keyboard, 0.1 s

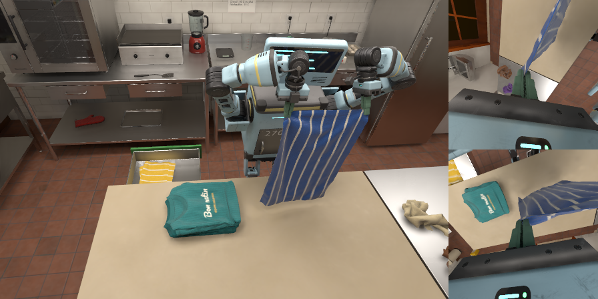R 265 604 893, -1 100 -1, 100 1 6, 2. L 580 597 913, 16 91 -39, -11 41 91, 2. Base. Camera 2004, 2 67 75, 100 -3 0

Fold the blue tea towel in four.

R> a1 f2 w6 x2 L> f2 w4
